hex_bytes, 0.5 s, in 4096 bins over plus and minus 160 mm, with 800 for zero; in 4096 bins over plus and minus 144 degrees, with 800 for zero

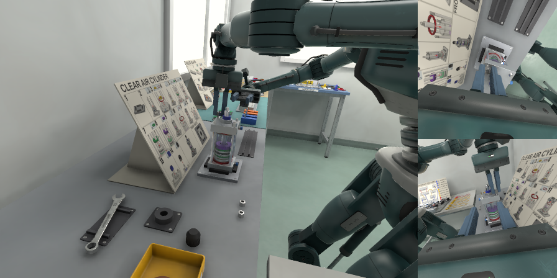R 127 176 856, -32 1 -95, -95 0 32, 40. L 45 186 707, -1 100 -1, 99 1 -13, 12. Base. Camera 1143, 3 37 93, 100 -7 0

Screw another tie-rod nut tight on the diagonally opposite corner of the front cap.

800800800800800800A218007FE82A800801852FFA800800800
